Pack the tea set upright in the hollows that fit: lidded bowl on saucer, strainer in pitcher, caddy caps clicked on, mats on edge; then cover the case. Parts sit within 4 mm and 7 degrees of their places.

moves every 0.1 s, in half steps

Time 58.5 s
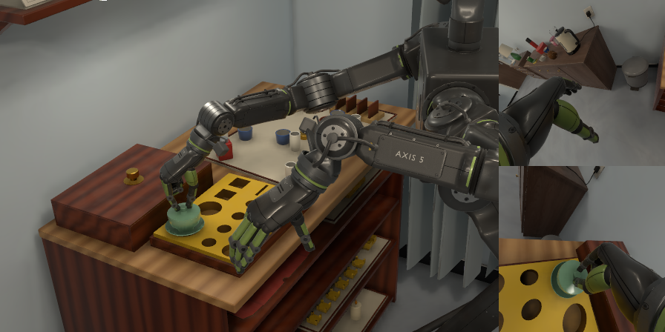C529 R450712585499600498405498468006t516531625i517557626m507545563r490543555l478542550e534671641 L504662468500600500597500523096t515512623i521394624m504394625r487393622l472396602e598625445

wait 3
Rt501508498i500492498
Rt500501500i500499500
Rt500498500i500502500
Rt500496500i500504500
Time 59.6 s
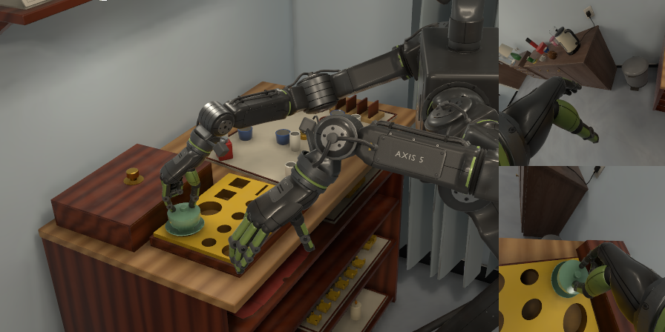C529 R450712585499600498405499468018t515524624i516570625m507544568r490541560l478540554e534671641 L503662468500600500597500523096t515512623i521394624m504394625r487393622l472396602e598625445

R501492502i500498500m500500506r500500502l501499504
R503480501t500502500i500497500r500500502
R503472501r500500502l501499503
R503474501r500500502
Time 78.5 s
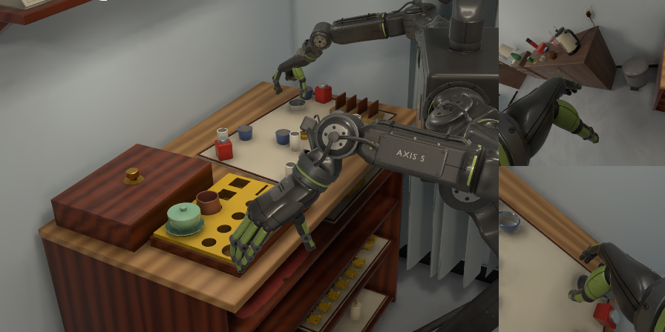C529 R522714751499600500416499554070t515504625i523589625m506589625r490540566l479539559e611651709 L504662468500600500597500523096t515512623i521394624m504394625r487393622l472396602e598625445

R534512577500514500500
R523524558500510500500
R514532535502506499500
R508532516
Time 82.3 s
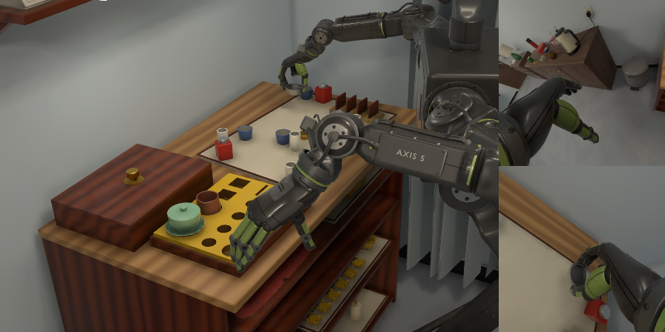C529 R523713756499600500419499558047t515514624i524576625m505576625r490540559l479540554e610651709 L504662468500600500597500523096t515512623i521394624m504394625r487393622l472396602e598625445

R463470413497492499500
R461488406497492499500
R460500404497492499500r499501499l500501499
R460502404497492499500
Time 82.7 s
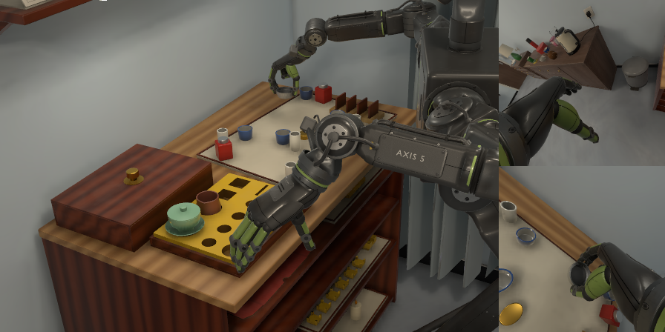C529 R515708736500600499415501553047t515514625i524576625m505576625r490541557l479541552e610650709 L504662468500600500597500523096t515512623i521394624m504394625r487393622l472396602e598625445

R460502404497492499500
R460502404498492501500r500501499l500501499
R462504403498492501500
R462504403496492499500
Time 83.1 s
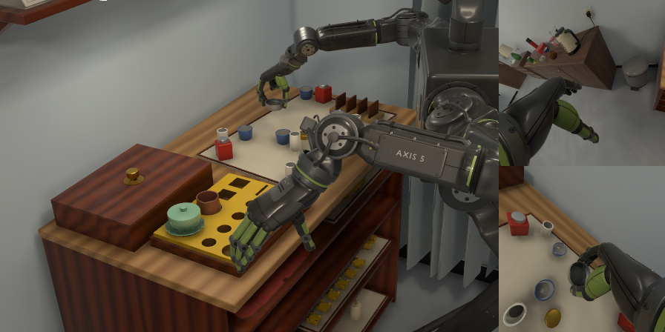C529 R507708717500600498413501549047t515514625i524576625m505576625r490542556l478542551e604656709 L504662468500600500597500523096t515512623i521394624m504394625r487393622l472396602e598625445

R460502404496492499500e455530490
R460502404497492499500e449528487
R462504403497492499500e446530484
R462504403497492499500
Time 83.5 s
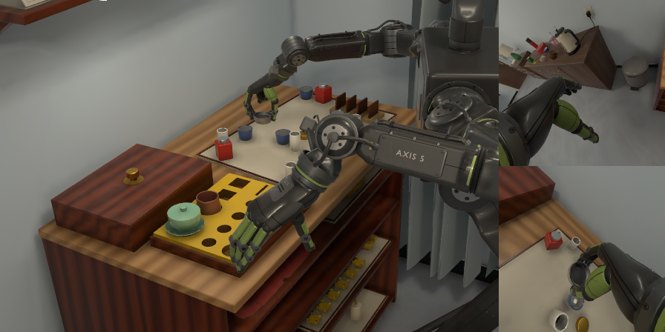C529 R499708695501600496410503543047t515514625i524576625m505576625r490542556l478542551e593663705 L504662468500600500597500523096t515512623i521394624m504394625r487393622l472396602e598625445

R462502403497492499500
R462502403497492499500
R463502405497492499500
R463502405498492501500
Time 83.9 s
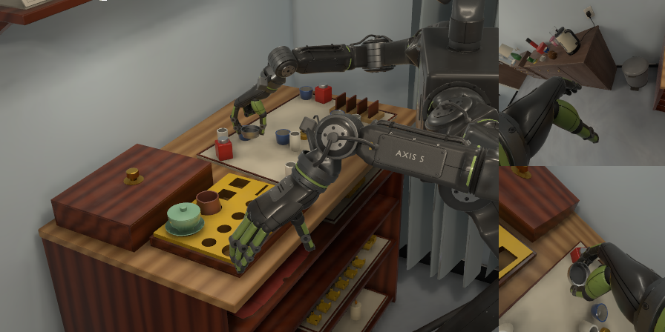C529 R489709671503600494407505537047t515514625i524576625m505576625r490542556l478542551e579671699 L504662468500600500597500523096t515512623i521394624m504394625r487393622l472396602e598625445

R463504405498492501500
R463502405497492499500e431512455
R464502402497492499500
R464502402498492501500
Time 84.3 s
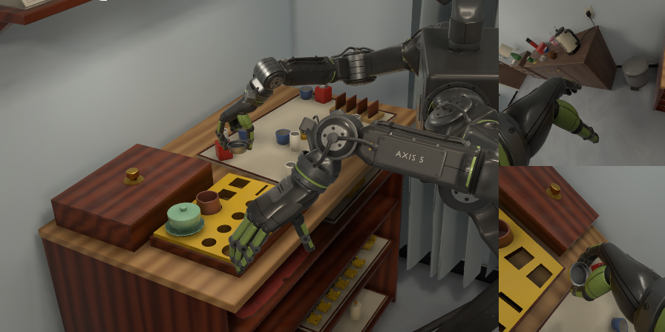C529 R482709652504600493405506532047t515514625i524576625m505576625r490542556l478542551e564675688 L504662468500600500597500523096t515512623i521394624m504394625r487393622l472396602e598625445

R463502405498492501500
R463502407498492501500
R464502404498492501500
R465502406497492499500
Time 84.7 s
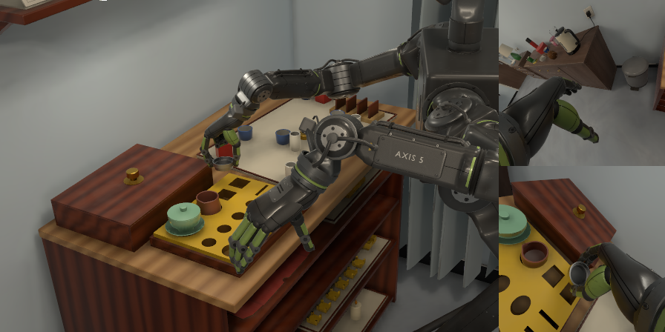C529 R472709628504600492403506525047t515514625i524576625m505576625r490542556l478542551e551678674 L503662468500600500597500523096t515512623i521394624m504394625r487393622l472396602e598625445

R467500412497494499500e449488435
R470502421498494501500e457484440
R474502435498494501500
R481504449
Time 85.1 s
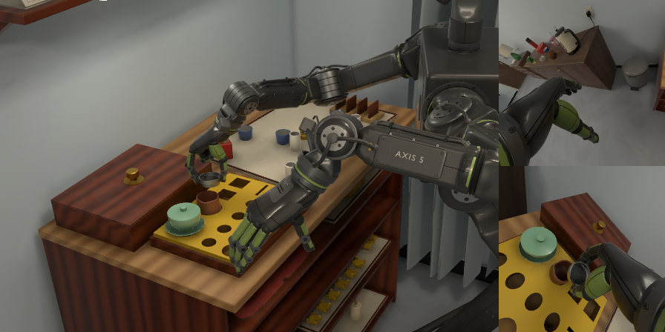C529 R465709609506599491402508520047t515514625i524576625m505576625r490542556l478542551e542676660 L503662468500600500597500523096t515512623i521394624m504394625r487393622l472396602e598625445

R490514470499498503500
R496520489
R501514497
R503506501500500500500
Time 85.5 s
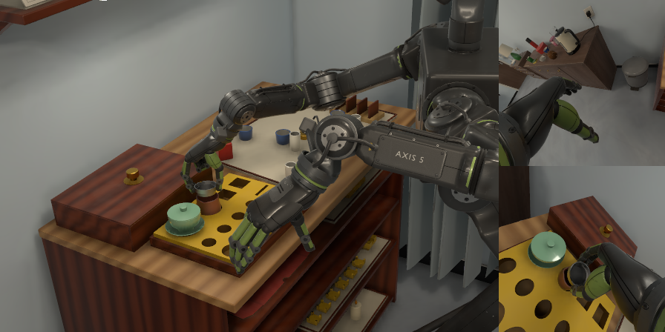C529 R463712605505599490402507519047t515514625i524576625m505576625r490542556l478542551e541677656 L504662468500600500597500523096t515512623i521394624m504394625r487393622l472396602e598625445

hold
hold
Rt502533492i497483497m501484495
hold
